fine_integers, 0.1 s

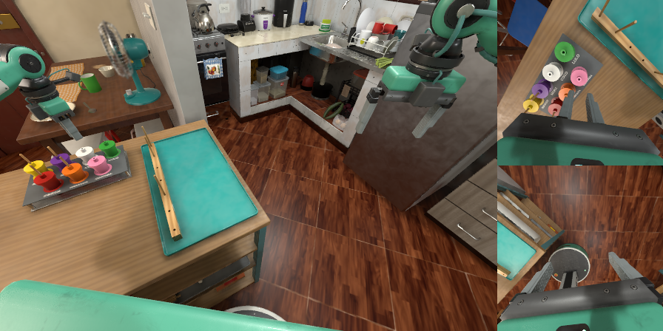R 522 -247 325, 0 0 -100, 0 -100 0, 110. L 550 610 205, -1 0 -100, -46 -89 1, 24. Base. Camera 134 12 578, 68 9 -72, 13 -99 0
52196,-24700,32470,31401,-11,-35,11000,55018,61020,20514,30488,-7394,-123,2365,0,0,0

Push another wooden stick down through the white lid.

52180,-24691,32478,31409,-11,-46,11000,58092,56250,20265,30471,-7398,-126,2365,4,-3,2
